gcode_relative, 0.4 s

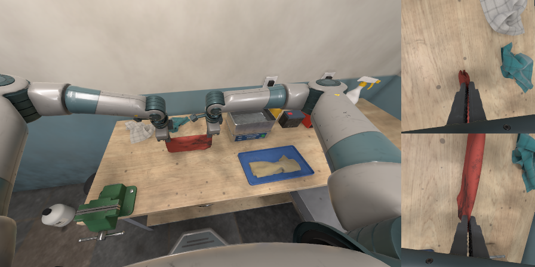R 598 -123 1040, 25 0 -97, 97 0 25, 4. L 597 95 1041, 26 1 -97, 97 1 26, 5. Base. Head -8 48. Camera 135 -11 1582, 66 -9 -75, -14 -99 0

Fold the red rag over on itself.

T1 G91 G1 X-5.2 Y-0.3 Z-5.2 A0.3 B-1.3 C0.0 S3.0
T2 G91 G1 X-5.4 Y-0.2 Z-5.0 A-0.2 B-1.3 C-0.5 S3.7
